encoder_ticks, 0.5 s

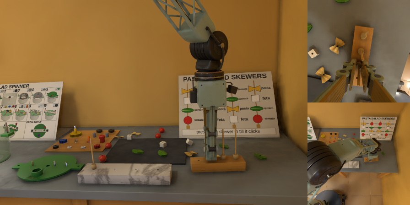R joints -10 48 89 0 43 37, 885 146 60, 0 0 -100, -47 -88 0, 15. Torso joints 155. Base. Camera 405 -496 404, 40 89 -21, 90 -42 -6
1939,2589,3060,2051,2541,2474,15,155,0,0,2048

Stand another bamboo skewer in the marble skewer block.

1938,2574,3056,2048,2562,2477,0,155,0,0,2048
